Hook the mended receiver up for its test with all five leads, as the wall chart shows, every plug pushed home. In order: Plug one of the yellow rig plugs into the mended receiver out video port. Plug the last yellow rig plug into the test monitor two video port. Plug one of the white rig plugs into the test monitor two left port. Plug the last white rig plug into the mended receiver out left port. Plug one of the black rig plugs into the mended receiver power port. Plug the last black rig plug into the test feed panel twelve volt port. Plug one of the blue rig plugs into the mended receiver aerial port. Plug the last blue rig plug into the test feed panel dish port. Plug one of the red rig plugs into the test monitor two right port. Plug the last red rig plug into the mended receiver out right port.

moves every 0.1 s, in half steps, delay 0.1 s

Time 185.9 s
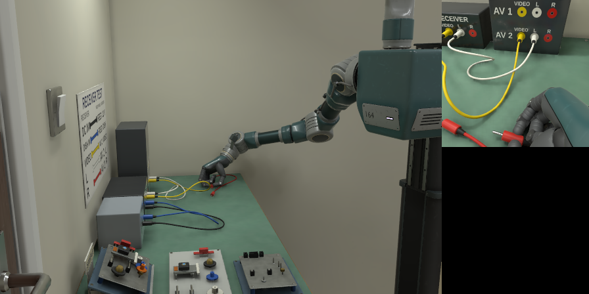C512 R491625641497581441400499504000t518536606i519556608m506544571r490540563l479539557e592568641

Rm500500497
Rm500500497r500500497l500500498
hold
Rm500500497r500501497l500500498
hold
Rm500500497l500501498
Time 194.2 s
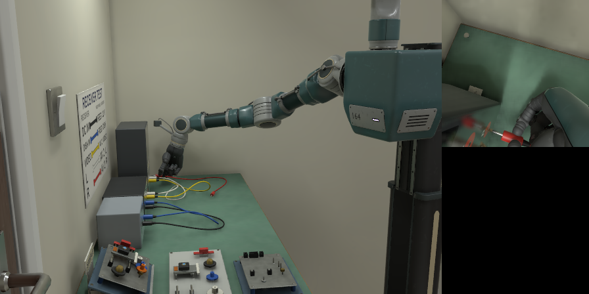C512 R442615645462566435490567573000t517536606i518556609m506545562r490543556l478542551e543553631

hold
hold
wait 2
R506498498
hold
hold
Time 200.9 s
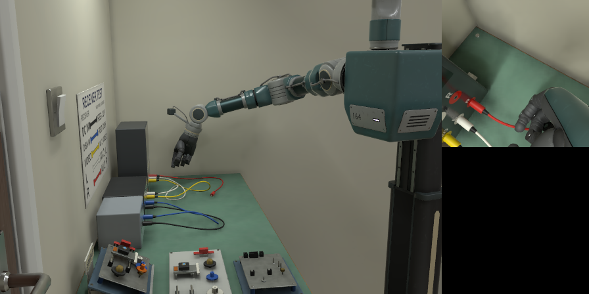C512 R457605647472573437468555577007t517532607i518563608m506544574r490540566l479540559e559535647

R543498489508480503500e543524510
R551498490508476505500
R563500485511464507500
R574502478515454509500
R576506474517450513500
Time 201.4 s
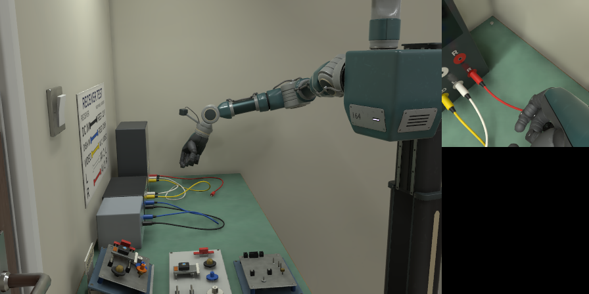C512 R472606643486578439444544570007t517532607i518563608m506544574r490540566l478540560e576542650

R573510472519450516500
R567516469518450520500
R563520467516452523500
R557524464516454527500e574556476
R551530462514458529500e569560469
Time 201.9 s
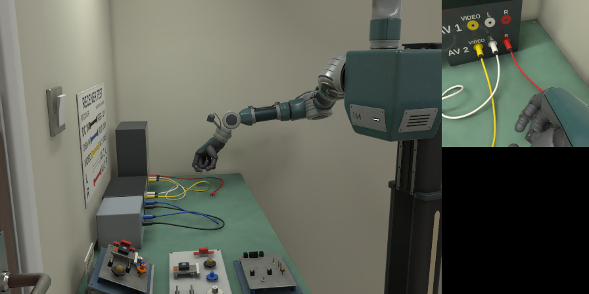C512 R488610636494586449414521546007t517532607i518563608m506544574r490540566l478540560e595552647

R541538463512462531500
R535546469510468527500
R524548478507478519500
R513542487503488510500
R504524494
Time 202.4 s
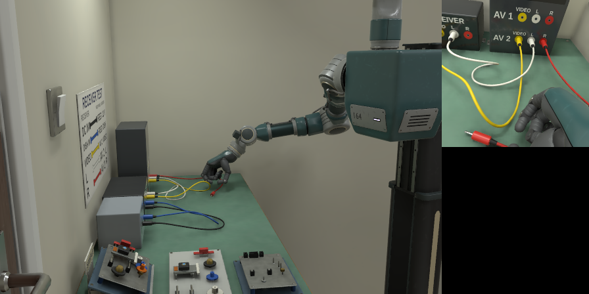C512 R495621630488588454403500525007t517532607i518563608m506544574r490540566l478540560e606562641

R502508496500498502500
hold
R500498498
Rt500498500i500501500
R501504492
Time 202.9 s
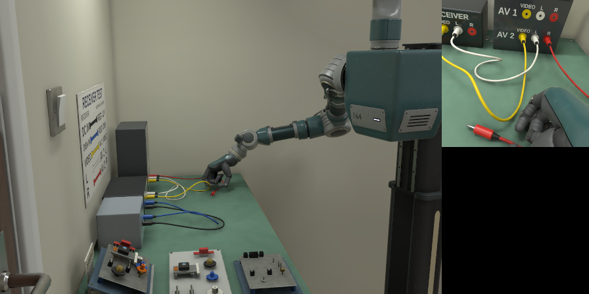C512 R495622630488588454403499524007t517532607i518563608m506544574r490540566l478540560e606563640

R501512482
R500516474
R496512472
R494508469500502500500
R495506467
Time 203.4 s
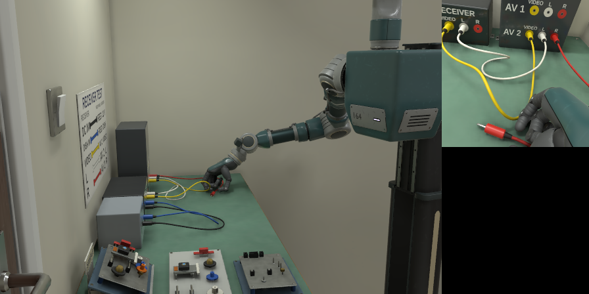C512 R495625625488588454403499525009t517530607i518564608m506544574r490540566l478540560e605565639

R494504469
R496504476
R497504486
hold
hold
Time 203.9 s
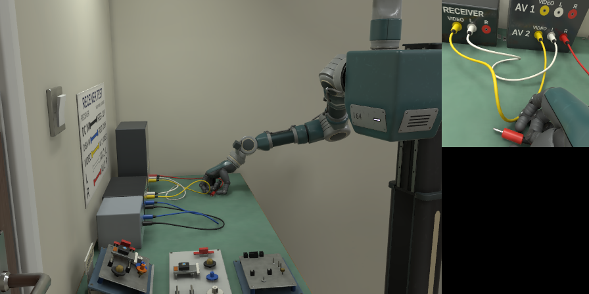C512 R494625620487588454403499525009t517530606i518564608m506544574r490540566l478540560e605566638

R500502496t501501500i500499500
R500500496t500505500i500495500
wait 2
Ri500495500
hold
Rt500501500i500499500
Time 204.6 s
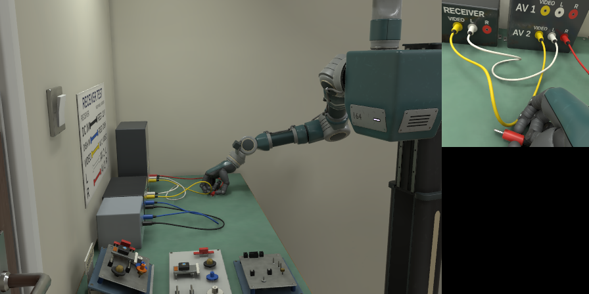C512 R494625620487588454403499525001t517535606i518559608m506544574r490540566l478540560e604566638

Rt501508496i502491495m500500499r500501499l500500499
Rt503518489i504482488m500500497r500500497l500500497
Rt503521486i505479485l501500497
Rt503517490i504483489m500500497r500500497
Rt502513493i503486492m500500497r500500497l501501498
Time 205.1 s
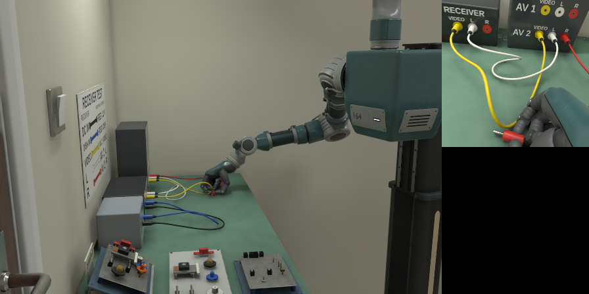C512 R494625620488588454403499525000t517537605i519557607m506544572r490540563l479540557e604566638

Rt501510495i502488494m500500497l501501498
Rm500500497r500500497l500500498
Rt501511494m500500497r500500497l500500498
R504488498t503515492i498487492m500500497l500500498
R508472501500502498500t504518489i497485490m500500497r500501497l500501498
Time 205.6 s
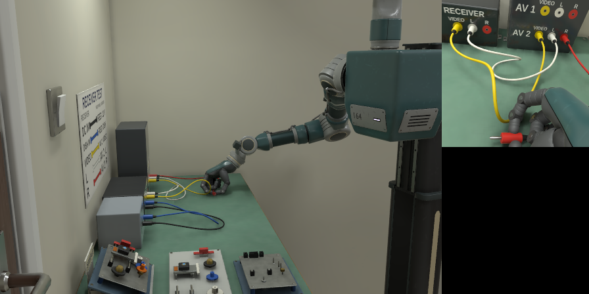C512 R494625620487588454403499525000t516536606i525555607m506544567r490540559l479540554e605566638

R514450503500506496500i498484490m500500497l500501498
R516434505499512492500t503514492i502486491m500500497l500501498
R512430503495522488500t503512493i503487492m500501498r499501499
R502434498493532483500l500501499
R496456498495526486500t502515491i502485490r499502499
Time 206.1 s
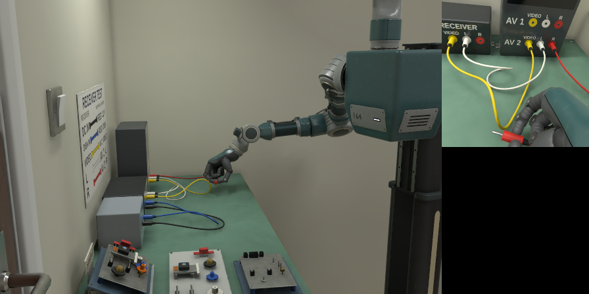C512 R497612621488588453407506535000t517536606i519556608m506544563r490541556l478541551e608562640

R496478498498514494500t503518489i504483488
Ri504482488
R502500498500500500500t502514493i503486491m500501499r500501499
Rt502512494i503487492
hold
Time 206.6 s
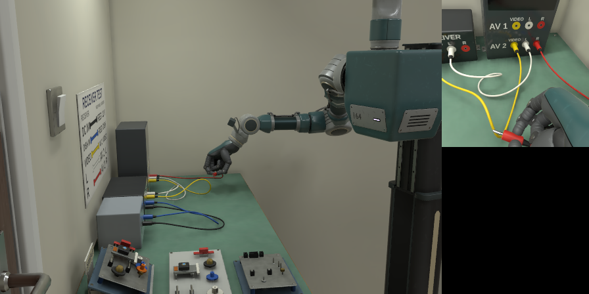C512 R496608621488587453411511544000t517536606i518556609m506545562r490543555l478542551e607562640

Rt502513493
hold
R498502496
R496502496
hold
hold
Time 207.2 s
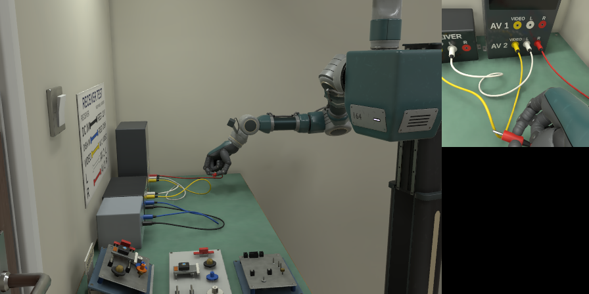C512 R496608621488587453411511543000t517536606i518556609m506546562r490543555l478542551e607562640

hold
R495482490496516494500e486496505
R486468481491534485500
R476460472489542483500t502514492i503486490m500499501
R474466472489544483500
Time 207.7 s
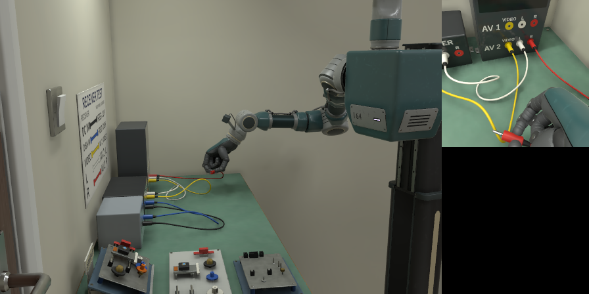C512 R493603618486586450421521558000t517536606i518556609m506546562r490543555l478542551e602563641

R472472472487544485500t502516490i504483488
R468478471487544487500t501512494i502487492
R464484471485544489500
R458488471485544491500e436504497
R454494470485544493500t502513493e432504495
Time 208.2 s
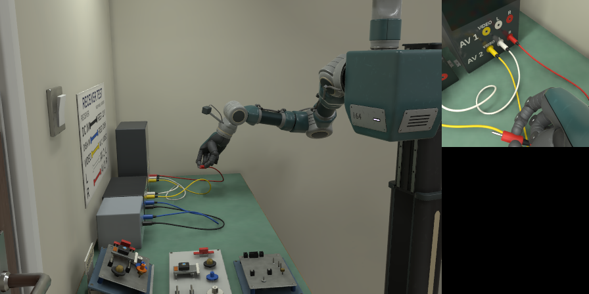C512 R484598611476581446450537578000t516536606i520556609m506545563r490543555l478542551e587565641

R448500470485544493500e429506488
R436510467482544495500e421512480
R425518464482540497500
R417530465484530497500t502514492i501486491
R414534469488520497500t503517490i502484489
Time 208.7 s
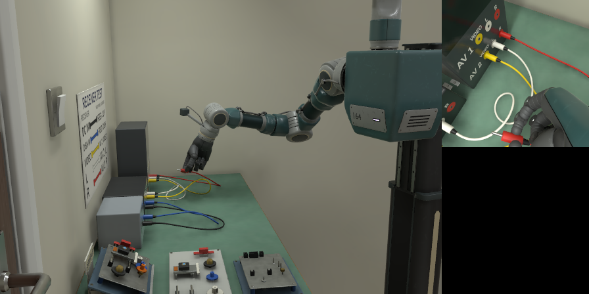C512 R469601604463575446479550584000t516536606i520556609m506545563r490543555l478542551e572567637

R424536478492512499500t504519488i503481487
R437534483t504521486i504479484
R455526490500502500500t504523484i506477482
R468516493500502500500t504525482i506476479
R484506497500502500500t504524483i506477480
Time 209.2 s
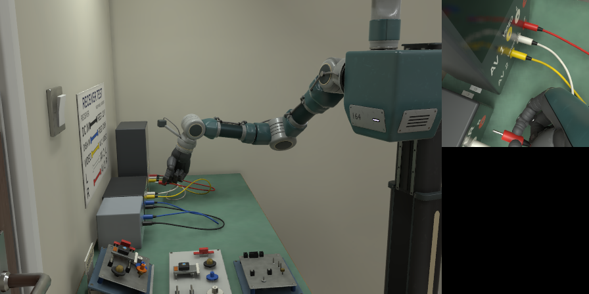C512 R451609599460573445486554583000t517537606i518556609m506545563r490543555l478542551e554572626

Rt503520487i505480484m500501499l500500499
Rt502516491i504483488m500501498r500501499
Rt502512494i503486491
Rm500500499
Rm500500501r500500501l501500501
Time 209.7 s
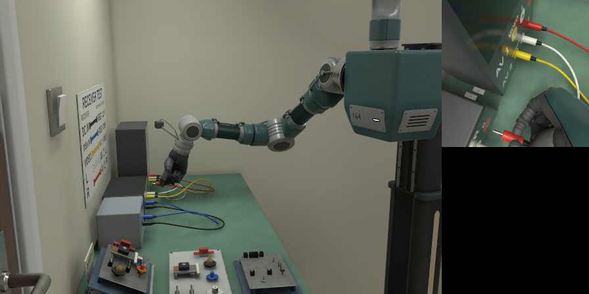C512 R450609599460573445486555583000t517536606i518556609m506546561r490544555l478542550e554572625

hold
R504498500
hold
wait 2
R500508498504502494500
R498516498509502489500
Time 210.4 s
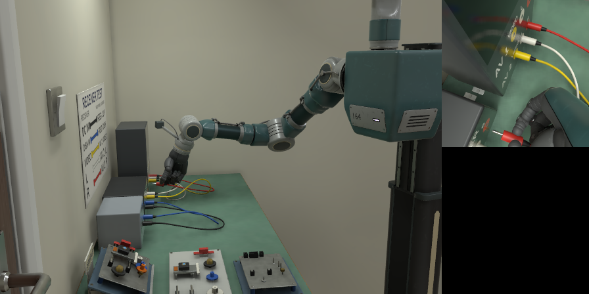C512 R450609599460573445487554583000t517536606i519556609m506546562r490544556l478542551e553572625

R492520497511502487500
R490518497509502489500
R492512497507502491500
R492506497
hold
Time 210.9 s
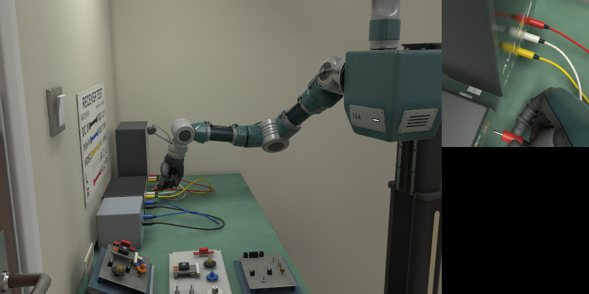C512 R448614599466580451493550586000t517536606i519556609m506546562r490544556l478542551e548572621

hold
hold
R504500498500502498500
hold
R500500498500500498500
R496498498
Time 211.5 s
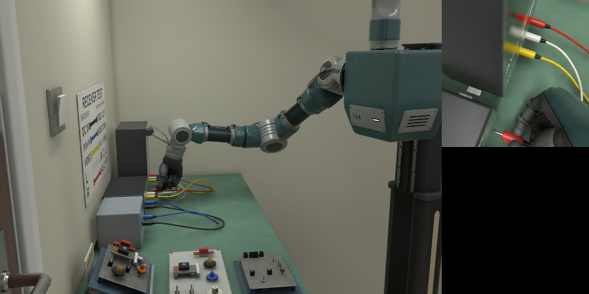C512 R448615599467581452495549587000t517536606i519556609m506546562r490544556l478542551e546572620

R494498498
R492498497
R492498499
R492498497
R490496497
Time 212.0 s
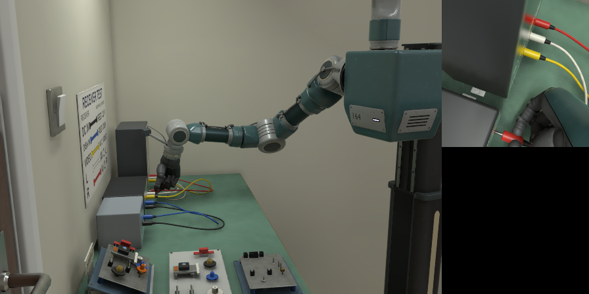C512 R446615599468581452494549587000t517536606i519556609m506546562r490544556l478542551e544571618

R486496497t502515491i504484488m500499501
R484496497t503517489i504482486
R486498495t503520487i505480484
R486496495t504522486i505478482
R484496497t505524484i506476479
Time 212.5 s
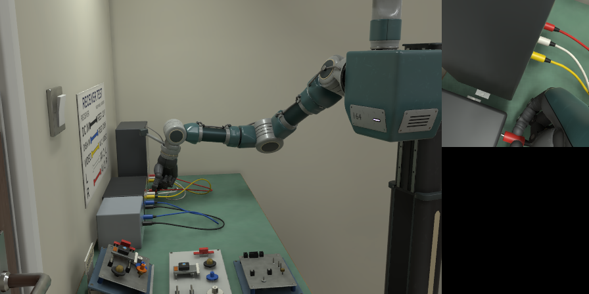C512 R443615599468582452495549587000t515537605i518556609m506545563r490544556l478542551e542571616

R484496497t506525483i506475478
hold
hold
hold
hold
R492496497
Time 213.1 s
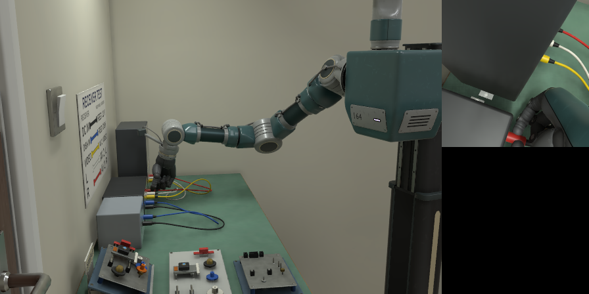C512 R442615598468582452495549587000t514537605i519557609m506545563r490544556l478542551e541571616

R488494495
R486494495
R484494495
R484494495
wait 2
R494496498t504513493i503485491
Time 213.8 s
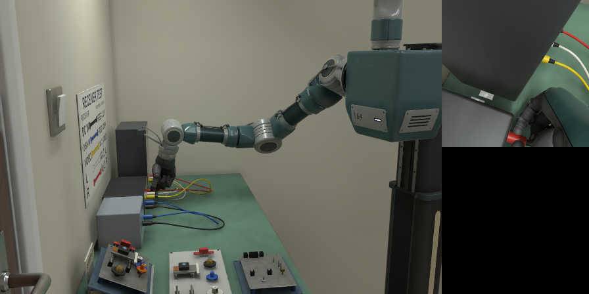C512 R442615598468582452495549587000t513538605i518557609m506545563r490544556l478542551e540571615

R502498500t501500500i500499500
R506498500t500499500i500501500
R506496498t500498500i500502500
R510492501t500498500i500502500
R516484505t500497500i500503500
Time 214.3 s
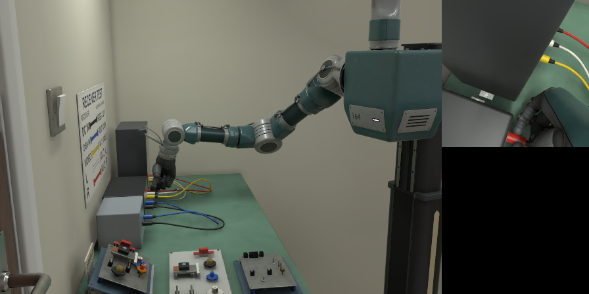C512 R442614598468581452494549587002t514535605i518559610m506545563r490544556l478542551e542571616

R523474510t501492501i499509499m500499504r500498503l500498503e512488525
R531464511t501489499i498513498m500498507r500499503l500499503
R539452509502500500500t501486501i498514498m500498508r500499505l500499503
R548442504504500500500t502490502m500500506r500499503l501498505
R564430501510500503500t502494501m500501504r500497504l501498505
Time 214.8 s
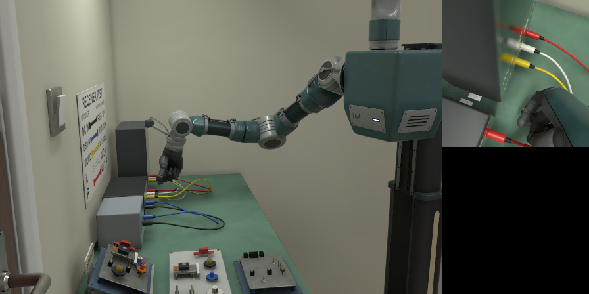C512 R450605601467582453494548587023t515521606i516575607m506543571r490542560l478540555e547568624

R582422503513498507500i500501500m500501503r500498504
R600416504521498510500r500499504
R610418503525498512500r500500502l500500502
R604428500525498512500r500500502
R590442501523498510500e551472538
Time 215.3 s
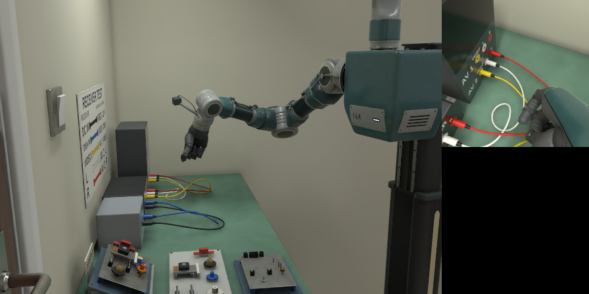C512 R474586602461586467490531594026t516519606i516576607m506544574r490540565l478539559e562561638

R568458501519498508500e538480527
R550470500513500507500e529488518
R528484500
R512494499502500500500
hold
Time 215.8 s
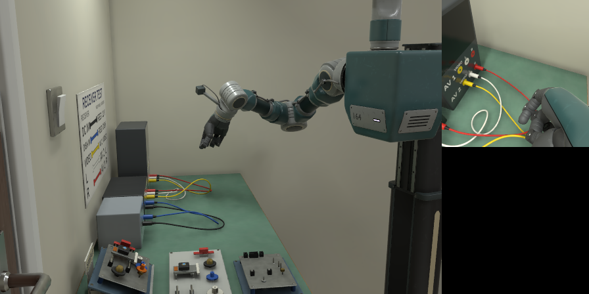C512 R485580603457587476489521597026t516519606i516576607m506544574r490540566l478539560e568558641

hold
hold
R502498498
hold
hold
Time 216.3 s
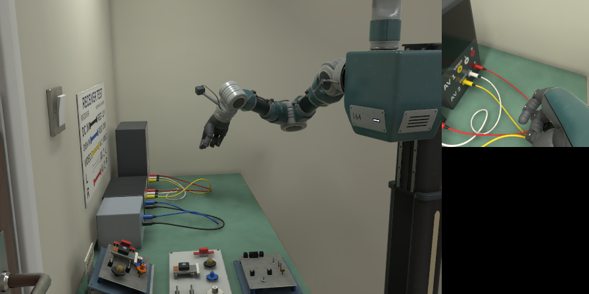C512 R485580603457587476489521597026t516519606i516576607m506544574r490540566l478539560e568558641

hold
hold
hold
hold
hold
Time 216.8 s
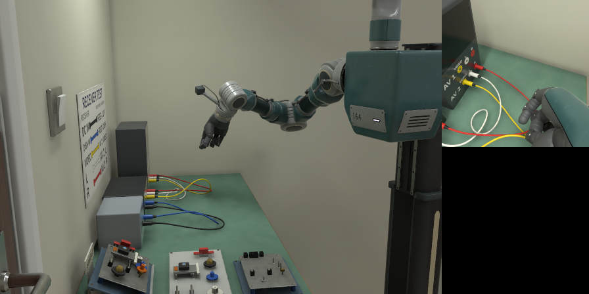C512 R485580603457587476489521597026t516519606i516576607m506544574r490540566l478539560e567558641

done
